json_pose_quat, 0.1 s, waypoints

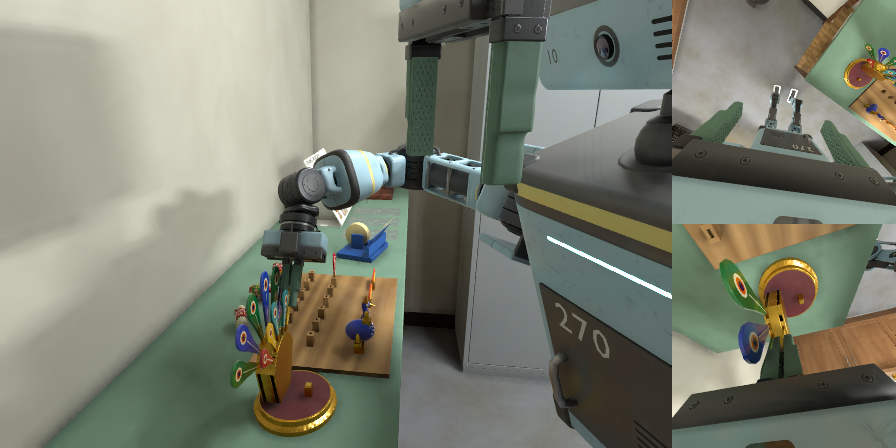R 447 -344 173, 20 49 -85, -93 38 0, 3. L 365 94 486, 0 0 -100, 0 -100 0, 110. Base. Camera 503 379 525, -18 -94 -28, -98 20 -1
{"right": {"position": [0.447, -0.344, 0.173], "rotation": [0.227, -0.537, 0.798, 0.154], "gripper": 0.003}, "left": {"position": [0.365, 0.094, 0.486], "rotation": [0.001, 1.000, 0.001, 0.001], "gripper": 0.110}, "base": [0.000, 0.000, 0.000]}

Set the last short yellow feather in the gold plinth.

{"right": {"position": [0.447, -0.344, 0.172], "rotation": [0.224, -0.542, 0.796, 0.150], "gripper": 0.013}, "left": {"position": [0.366, 0.095, 0.486], "rotation": [0.001, 1.000, 0.001, 0.000]}}
